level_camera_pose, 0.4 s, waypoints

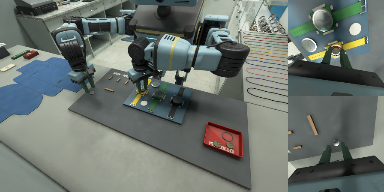R -302 443 507, 1 100 0, -44 0 -90, 32. L -31 445 489, 0 100 0, -85 0 -53, 26. Base. Camera 493, -4 71 70, 100 5 0
R424611377501600500456500410032 L492611372500600500415500447026 B500500500

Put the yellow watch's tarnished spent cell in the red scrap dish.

L492611372500600500415500447020
